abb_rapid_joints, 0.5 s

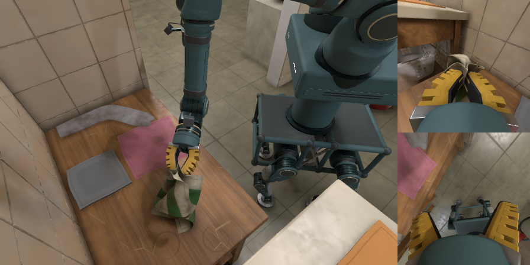R joints -23 57 -4 101 -29 33 46, 518 20 757, 0 0 -100, 0 -100 0, 87. L joints -3 70 -33 106 81 -63 -3, 479 470 725, 5 96 -27, 100 -5 0, 2. Torso joints 19. Camera 367 764 1231, 12 -64 -76, -99 -16 -3
T_ROB_R: MoveAbsJ [-23.3,56.7,-4.4,101.1,-28.6,32.9,46.3], vmax, fine, tool0;
T_ROB_R: g_MoveTo 87.0;
T_ROB_L: MoveAbsJ [-3.4,70.0,-32.8,105.6,80.8,-62.9,-2.8], vmax, fine, tool0;
T_ROB_L: g_MoveTo 1.8;
Set_torso [19.3];

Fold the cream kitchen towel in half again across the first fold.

T_ROB_L: MoveAbsJ [-5.3,72.2,-31.9,110.0,78.2,-64.5,3.4], vmax, fine, tool0;
T_ROB_L: g_MoveTo 2.1;
